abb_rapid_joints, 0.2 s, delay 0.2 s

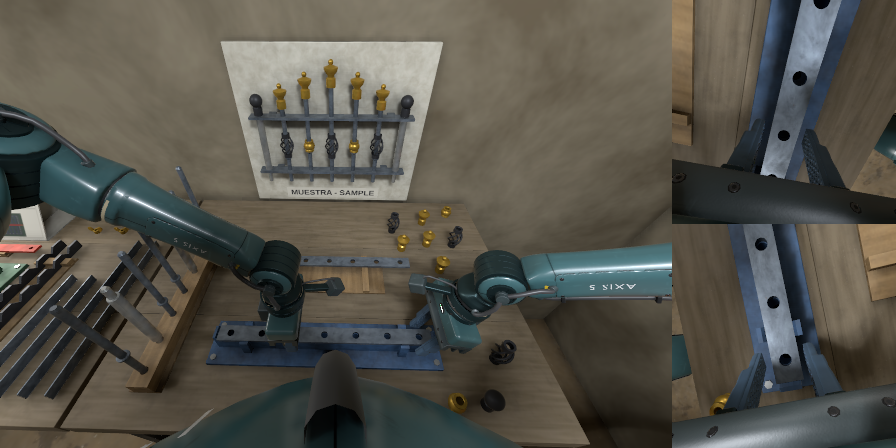R joints 91 56 -124 124 -103 44 -21, 332 -164 56, 1 33 -94, 100 -1 0, 44. L joints 99 22 -128 117 -99 55 5, 340 82 58, 0 -1 -100, -100 1 0, 44. Torso joints 431. Base. Head 0 43. Camera 112 0 564, 73 0 -69, 0 -100 0
T_ROB_R: MoveAbsJ [90.8,56.5,-124.4,124.3,-102.6,44.0,-21.2], vmax, fine, tool0;
T_ROB_R: g_MoveTo 43.9;
T_ROB_L: MoveAbsJ [98.7,21.9,-128.0,117.1,-99.4,55.3,4.7], vmax, fine, tool0;
T_ROB_L: g_MoveTo 43.9;
Set_torso [431.2];
Set_base [0.0,0.0,0.0];
Set_head [-0.1,43.3];

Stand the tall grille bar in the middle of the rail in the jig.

T_ROB_R: MoveAbsJ [98.4,62.2,-120.0,128.6,-93.6,51.6,-22.4], vmax, fine, tool0;
T_ROB_L: MoveAbsJ [105.5,26.5,-124.1,121.6,-92.2,59.6,3.7], vmax, fine, tool0;
Set_base [-0.2,0.0,0.0];
